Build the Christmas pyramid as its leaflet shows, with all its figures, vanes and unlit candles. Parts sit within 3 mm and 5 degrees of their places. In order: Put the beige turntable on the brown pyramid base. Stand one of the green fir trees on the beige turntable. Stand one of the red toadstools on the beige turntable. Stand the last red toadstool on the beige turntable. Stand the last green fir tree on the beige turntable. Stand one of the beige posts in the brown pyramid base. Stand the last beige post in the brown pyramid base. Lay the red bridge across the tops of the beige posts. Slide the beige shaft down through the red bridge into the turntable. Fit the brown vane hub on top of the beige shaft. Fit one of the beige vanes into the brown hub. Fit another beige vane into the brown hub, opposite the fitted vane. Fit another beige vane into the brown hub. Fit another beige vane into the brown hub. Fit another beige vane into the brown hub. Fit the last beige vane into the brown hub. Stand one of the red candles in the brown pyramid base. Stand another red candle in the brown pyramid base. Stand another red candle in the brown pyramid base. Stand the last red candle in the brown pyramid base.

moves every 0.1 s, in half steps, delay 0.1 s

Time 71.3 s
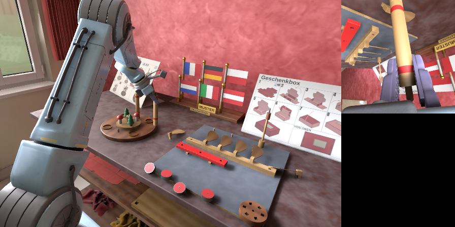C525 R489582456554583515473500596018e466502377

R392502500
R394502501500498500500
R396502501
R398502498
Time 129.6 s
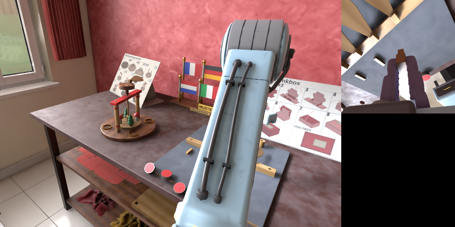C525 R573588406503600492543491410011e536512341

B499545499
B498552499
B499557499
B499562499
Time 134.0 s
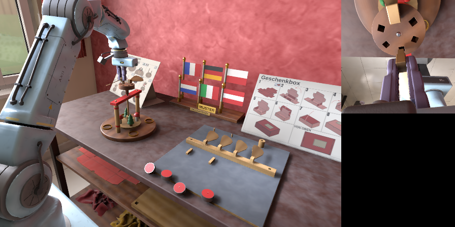C525 R451562473501600500593499463011e439501393

hold
hold
hold
R499502498497502503500
R499504498493504504500
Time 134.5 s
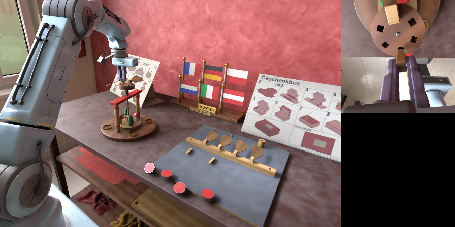C525 R451562473501600500593499463011e439501393

R500508500495504504500
R500512500
R500514500
R500516500
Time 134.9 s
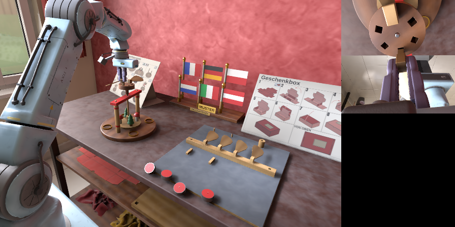C525 R451564472499600497592500461011e439502395

R499514498502500499500
R501508498505500496500
R499504498505498496500
R498504499504498499500
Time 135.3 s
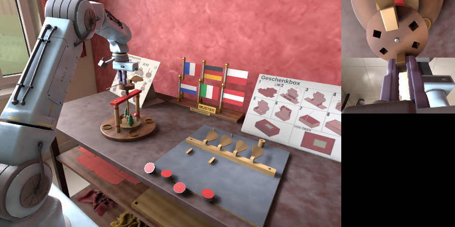C525 R451566472500600499592500461011e439502394

R500502500502500499500
hold
hold
hold
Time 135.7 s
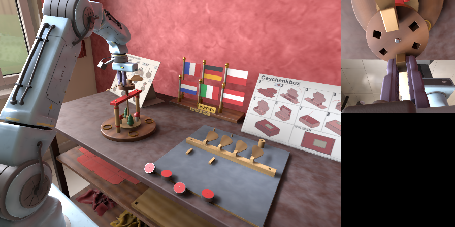C525 R451567472501600501592500461011e439501393

R500500500500500500510
R500500500500500500505
hold
hold
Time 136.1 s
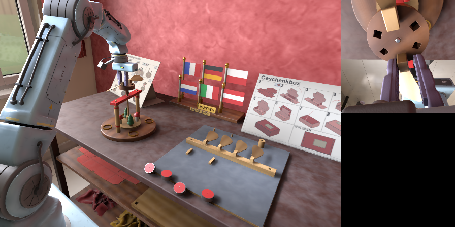C525 R451567472501600501592499461017e439501393

hold
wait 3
R500480500500500500507
R502462499
R520460490
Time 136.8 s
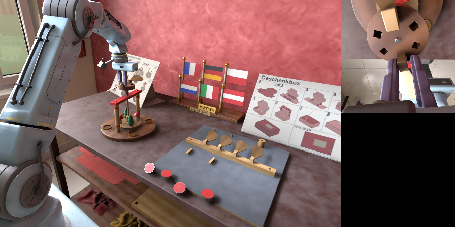C525 R451565472501600501592499462017e439501393

R543472482500502500500
R567500472500506500500
R580530469499506502500
R588544464499506502500
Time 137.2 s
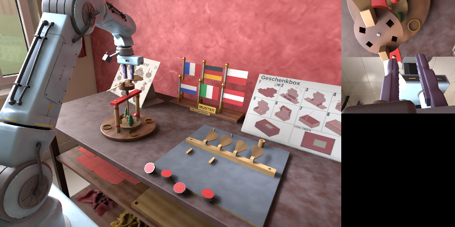C525 R459560468501600501592499460023e442499389

R589544464500506500500
R587542462500508500500
R588544464498508501500
R586544465498506501500
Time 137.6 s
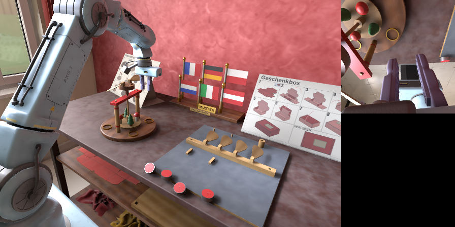C525 R479570460500600500589500455023e450499387

R585544463500506500500
R588544464500506500500
R586544465500506500500
R588546464498506501500
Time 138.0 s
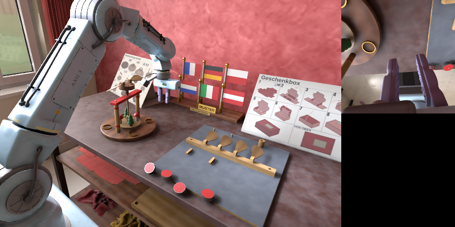C525 R498579452499600500587500451023e460502386

R588542464498506501500
R588544464500506500500
R586544465500508500500
R588544464500508500500
